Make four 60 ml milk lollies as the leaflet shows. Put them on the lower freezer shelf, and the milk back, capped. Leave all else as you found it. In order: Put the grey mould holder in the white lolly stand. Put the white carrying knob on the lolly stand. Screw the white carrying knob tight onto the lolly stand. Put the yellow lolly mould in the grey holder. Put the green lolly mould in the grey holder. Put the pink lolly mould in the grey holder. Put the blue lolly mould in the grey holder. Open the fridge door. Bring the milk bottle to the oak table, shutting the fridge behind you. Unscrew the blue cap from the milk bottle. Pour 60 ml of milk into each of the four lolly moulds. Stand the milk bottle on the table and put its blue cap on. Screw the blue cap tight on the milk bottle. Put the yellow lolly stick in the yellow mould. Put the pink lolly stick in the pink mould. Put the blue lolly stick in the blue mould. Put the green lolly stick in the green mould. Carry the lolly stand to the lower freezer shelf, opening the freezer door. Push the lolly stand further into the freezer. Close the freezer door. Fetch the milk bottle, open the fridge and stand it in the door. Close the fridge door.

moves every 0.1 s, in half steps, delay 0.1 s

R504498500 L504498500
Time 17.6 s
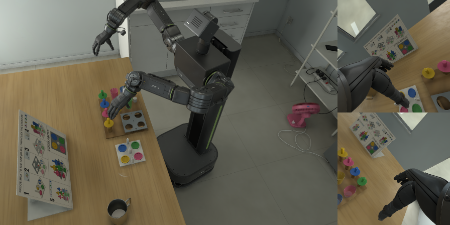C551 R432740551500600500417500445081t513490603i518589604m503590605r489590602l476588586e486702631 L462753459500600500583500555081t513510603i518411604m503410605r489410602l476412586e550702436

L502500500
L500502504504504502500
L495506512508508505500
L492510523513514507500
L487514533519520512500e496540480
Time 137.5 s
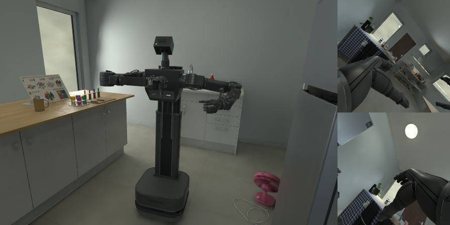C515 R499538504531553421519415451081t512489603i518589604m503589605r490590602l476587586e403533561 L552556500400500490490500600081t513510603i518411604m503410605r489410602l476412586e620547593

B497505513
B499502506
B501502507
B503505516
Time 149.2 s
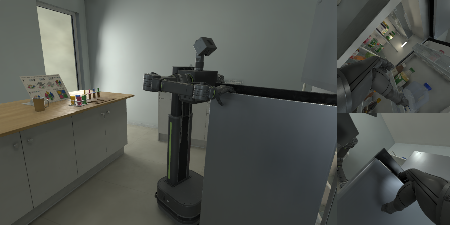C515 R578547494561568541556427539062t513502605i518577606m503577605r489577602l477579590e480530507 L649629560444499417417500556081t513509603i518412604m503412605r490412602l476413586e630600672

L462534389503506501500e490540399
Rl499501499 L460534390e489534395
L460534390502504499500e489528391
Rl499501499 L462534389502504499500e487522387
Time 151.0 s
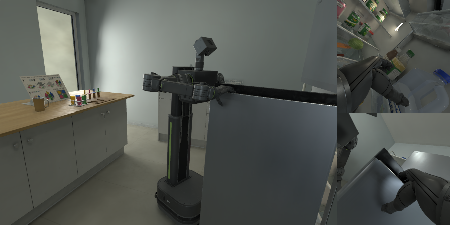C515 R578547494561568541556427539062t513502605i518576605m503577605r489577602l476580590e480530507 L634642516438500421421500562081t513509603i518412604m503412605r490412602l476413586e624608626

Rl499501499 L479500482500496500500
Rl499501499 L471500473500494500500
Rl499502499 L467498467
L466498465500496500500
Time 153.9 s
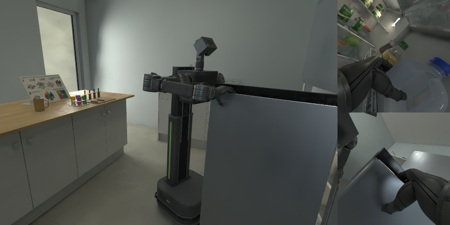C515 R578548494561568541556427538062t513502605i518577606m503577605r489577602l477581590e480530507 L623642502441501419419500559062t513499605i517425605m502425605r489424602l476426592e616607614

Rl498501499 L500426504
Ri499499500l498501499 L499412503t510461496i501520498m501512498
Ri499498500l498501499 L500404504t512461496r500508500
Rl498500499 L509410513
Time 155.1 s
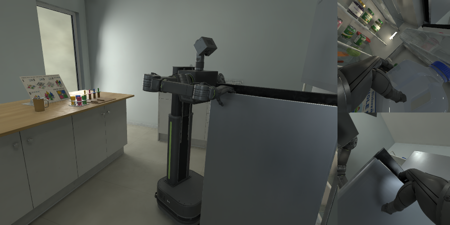C515 R578547494561568541556427538062t513502605i518577605m503577605r489577602l476580590e480531507 L635617520442501419419500558062t511501605i517427606m503427605r489425602l476426592e634606642

L553496597
L547494606499498503500
Rl499500499 L541492612499496503500t513460495i500519498
Rl499500499 L534492616498496504500
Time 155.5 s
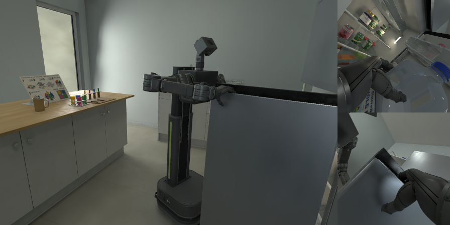C515 R578547494561568541556427538062t513502605i518577605m503577605r489577602l476580590e480531507 L645617536442502419419501558062t511501605i517427606m503426605r489425602l476426592e639601657

Rl499500499 L531492618498496504500e489468593
Rl499501499 L531492618498496504500e485464591
L532492620499496503500e485458588
Rl500501499 L531494618498496501500e489450583
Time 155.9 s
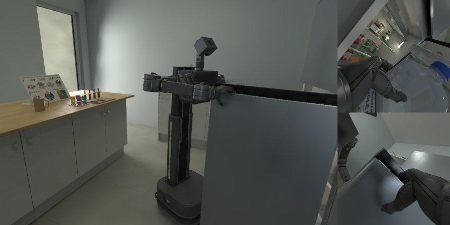C515 R578547494561568541556427538062t513502605i518577605m503577605r489577602l476580590e480531507 L651617557444501417417500556062t512501605i517427606m503427605r489425602l476426592e638595674

Rl500501499 L529494619498496501500e490446578
Rl500501499 L529494619498496504500e489444571
L529492619498496504500e488442567
Rl499501499 L530492616498494504500e490442559
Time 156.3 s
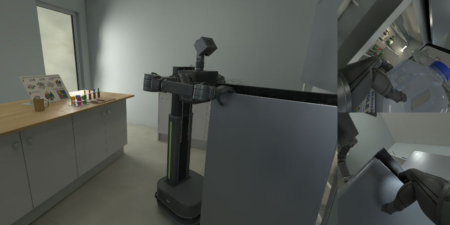C515 R578547494561568541556427538062t513502605i518577605m503577605r489577602l477580590e480531507 L657616577446501416416501554062t512501605i517427606m503427605r489425602l476426592e635586689

Rl499501499 L527494609
Rl499501499 L523494587499496503500
Rl499501499 L516494561t513459495m501510499r500506500
Rl499501499 L508496535
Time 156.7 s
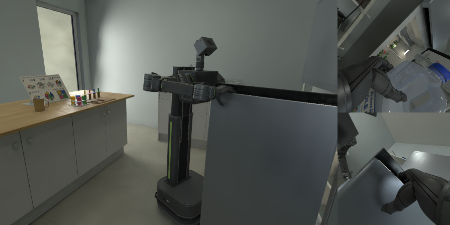C515 R578547494561568541556427539062t513502605i518577605m503577605r489577602l476580590e480531507 L662616596449501414414500551062t513501605i517427606m503427605r489426602l475426592e634576698

Rl500501499
Rl500501499
Rl500501499
Rl499501499
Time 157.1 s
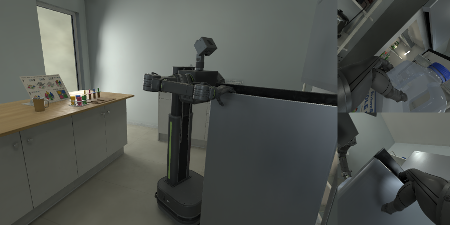C515 R578547494561568541556427539062t513502605i518577605m503577605r489577602l477580590e480531507 L663616600449501414414500551062t514501605i517427606m503426605r488426602l475426592e633574700

Rl499501499 L499494503
R503500508l499501499 L506486501
R510498515500502500500l499501499 L513476501499502503500
R524496530500506500500l499501499 L529456500499504503500
R535494544500508500500l499501498 L542440502499506503500t511460495i500520498l501501500
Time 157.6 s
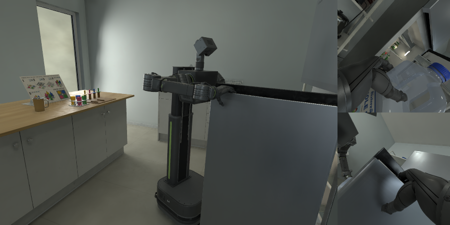C515 R579547495561568541556427538062t513502605i517576606m503577605r489577602l477579590e480531507 L664614600449500414414500551062t514501605i517427606m503426605r488426602l475426592e634573700

R550494558500512500500l499502498 L556426502499508503500
R562494567500514500500i500503500l500500499 L560420501499510503500
R575496576500518500500l500502500e520482490 L559418500499510503500
R585496581500520500500i501505499l501498502 L554424499499508503500
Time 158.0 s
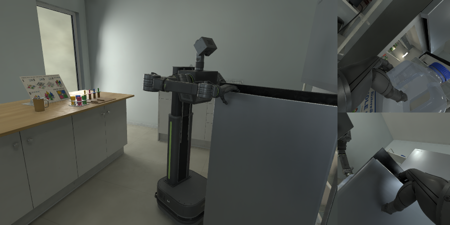C515 R589547505563568536559427534061t513502605i517574606m503577605r489577602l476580589e481530506 L674602601444500417417500556062t514501605i516427606m503426605r488426602l476427592e645561699

R595498581500520500500 L540438500499506503500
R601498580500522500500 L526456500
R608498575501522497500i500503500 L513472501
R611498569499522498500
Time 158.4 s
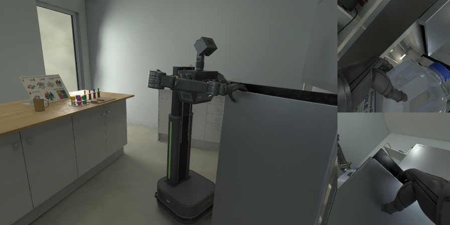C515 R605547517566569529563427527062t513502605i518577605m503577605r489577602l477579590e488526503 L681593601441500419419500559062t514501605i516427606m503426605r488426602l476426592e649555698

R614498562499522498500i500501500
R615498557499524498500 L497494499t510460495r501507500
R618498550501524497500i500499500
R621496543501524497500i500499500
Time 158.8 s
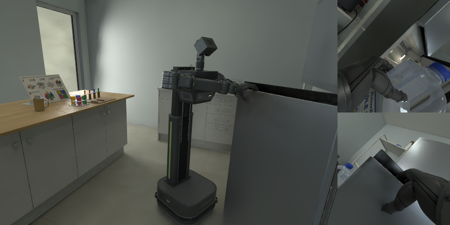C515 R625547528570569520566428519063t513502605i518578605m503577605r489577602l477578591e508527496 L682592601441500419419500559062t514501605i516427606m503426605r488426602l476427592e649555698

R625496536501524497500
R627496530501522497500e644514509
R628498522501522497500
R628496518501524497500
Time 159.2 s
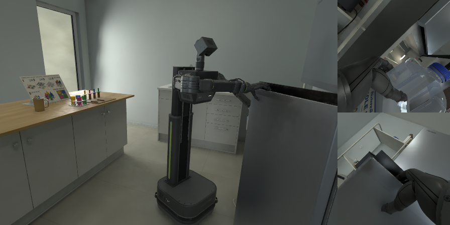C515 R648547534572569510568427510062t513502605i518576605m503577605r489577602l477578591e532530495 L682592601441500419419500559062t514501605i516427606m503426605r489426602l476426592e649555698

R627496509499524498500
R627496501499524498500
R620496494499522498500e615504557
R611498491499520498500e603500560
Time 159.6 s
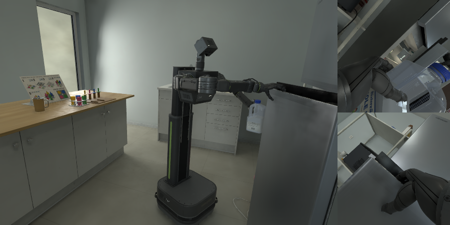C515 R671547536573569501569427500062t513502605i518577605m503576605r489577602l477578591e555531501 L682592601442500419419500558062t514501605i516427606m503426605r489426602l476426592e649555698

R593498490499518498500
R578496488501516497500
R561496487501514497500
R549496487499512498500
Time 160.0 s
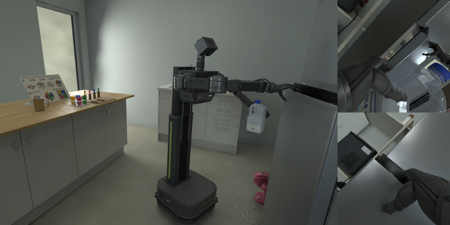C515 R689547534572569493569427493062t513502605i518577605m503577605r489577602l477578591e571531511 L682592601441500419419500559062t513501605i516427606m503426605r489426602l476426592e649555698

R538496490499508498500
R530496490499506498500i500497501
R523496492i500496501
R519498493499504498500
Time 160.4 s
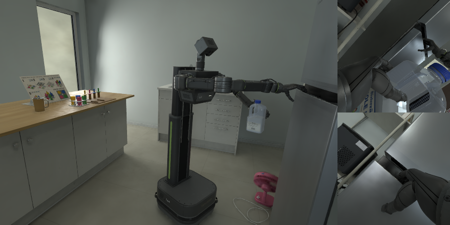C515 R699547532572569489568427489066t513502605i518584604m503578605r489578602l477578591e579532518 L682592601441500419419500559062t513501605i516427606m503426605r489426602l476426592e649555699

R515498493499504498500i500491501m500499500 Lt509460495l499500500
R515498493
R513498494i500495500
R508498495i500499500
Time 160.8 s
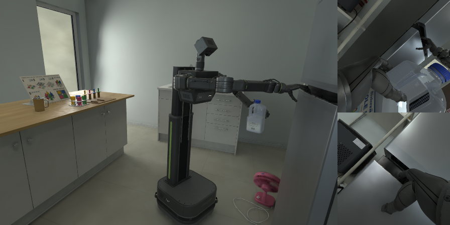C515 R702547531572568488567427488061t513502605i518575606m503577605r489577602l477578591e581532521 L682592601441500419419500559062t513501605i516427606m503426605r489425602l475426592e649555698

Ri500502500
R497496499i500503500
Ri500503500
hold
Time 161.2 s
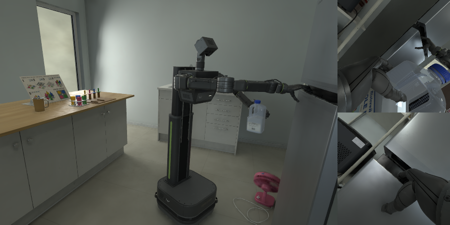C515 R704547530572568487567427488061t513502605i518575606m503577605r489577602l477578591e582532522 L682592601441500419419500559062t512501605i516427606m503426605r489425602l475425592e649555698

Lt512460495r501507500l500501500
hold
hold
R493496500
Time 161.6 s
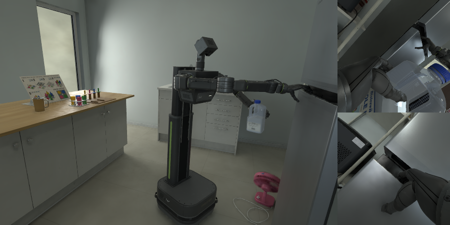C515 R704547530572568487567427488062t513502605i518577606m503577605r489577602l477578591e582532522 L682592601441500419419500559062t513501605i516427606m503426605r489425602l476426592e649555698

R491494501
hold
R494496502
hold
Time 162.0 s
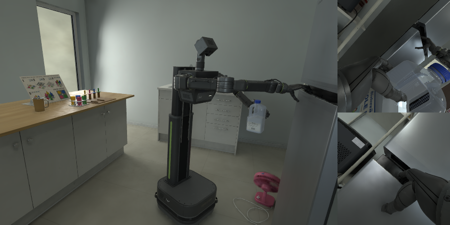C515 R704546530572568487567427488062t513502605i518577606m503577605r489577602l477578591e582532522 L682592601441500419419500559062t513501605i516427606m503426605r489425602l476426592e649555698

hold
R494496502501502497500t500499500
R491494501500502496500t500498500i500502500m500502500r500502500l500502499
R491492501499500491500
R489492502497500488500t500497500i500503500m500503500r500503500l500503499
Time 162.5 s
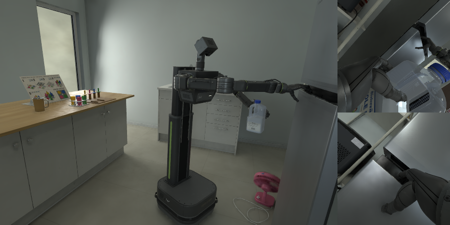C515 R704546530573567487566426488064t512501605i518578606m503578605r489578602l477578590e582533522 L682592601441500419419500559062t513501605i516427606m503426605r489425602l476426592e649555698

R489492502497500485500
R489490502496500483500
R491492501e501536502
R494494502e502538506
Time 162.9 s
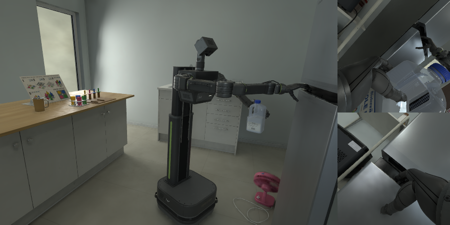C515 R703545530579560486559420489069t512498605i518580606m503580605r489580602l477581589e581539520 L682592601441500419419500559062t513501605i516427606m503426605r489425602l476426592e649555698

Re506548513
R494496502501500497500t500499500i500501500m500502500r500502500l500501499
R489496502500500493500
R480494506499500491500i500501500
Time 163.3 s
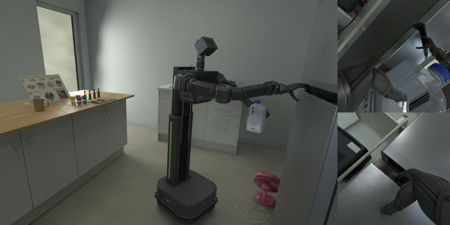C515 R703544531579559486558419489071t512498605i518581606m503581605r489581602l477581589e581545521 L682592601441500419419500559062t513501605i516427606m503426605r489425602l476426592e649555698

R466496510499500491500l499502499
R451496517497500492500
R436500522498500494500e463524469
R425500527500500496500
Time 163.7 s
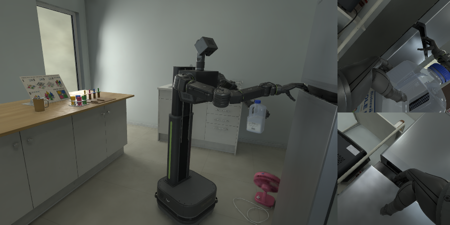C515 R697544533582555485554417490072t512497605i518581606m503582605r489582602l477579590e578550519 L682592601441500419419500559062t513501605i516427606m503426605r489425602l476426592e649555698

R419502529500500496500
R411502531
R402502537
R393502538
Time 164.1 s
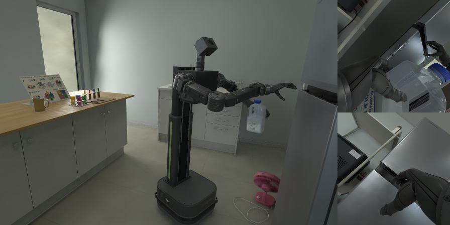C515 R681544538583553484552415490072t512497605i518581606m503582605r489582602l477579590e567556511 L682592601441500419419500559062t513501605i516427606m503426605r489425602l475426592e649555698

R390502535499498503500
R392504524500494507500
R400508507498490516500
R409514487496486524500
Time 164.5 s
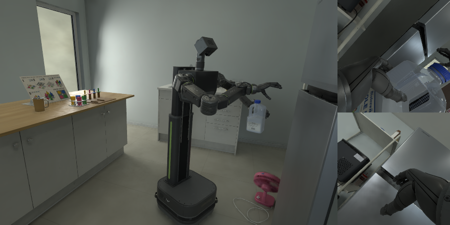C515 R665545543582555486554416491072t512497605i518581606m503582605r489582602l477579590e559558506 L682592601441500419419500559062t513501605i516427606m503426605r489425602l475426592e649555698

R417518470496482531500
R423522462495480537500e410424453 Lt512461495m500510499r500507500l500499500
R424522456496478538500e407412460
R424522456496478538500e412410471
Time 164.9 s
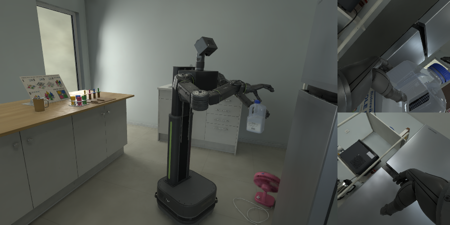C515 R651549538572568492569427501072t512497605i518581606m503582605r489582602l477579590e544551498 L682592601441500419419500559062t513501605i516427606m502426606r489425602l475425592e649555698

R424520456496478538500e415408479
R424520456496478538500e418406491 Lt512460495l501502501e499506498
R424520456496478538500
R424520456496480538500
